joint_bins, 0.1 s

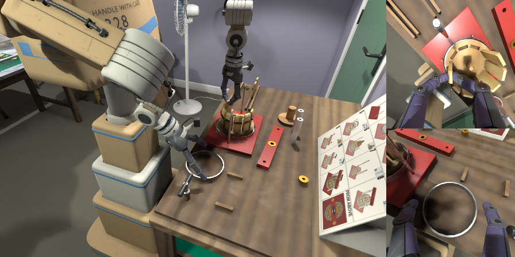R joints 77 5 -137 109 -31 -65 -112, 357 -88 870, 61 21 -77, 32 -95 0, 126, tips 0 -75 146, 0 74 147. L joints 96 15 -120 97 -62 2 -46, 370 169 944, -1 1 -100, 79 -61 -2, 2, tips 0 9 145, 0 -9 146. Torso joints 620. Base. Camera 516 -590 1394, -29 74 -61, 93 36 0

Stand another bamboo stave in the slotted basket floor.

128 128 128 128 128 128 128 255 128 128 128 128 128 128 127 128 128 127 129 127 128 0 128 128 128 128 128 128 128 128 128 128
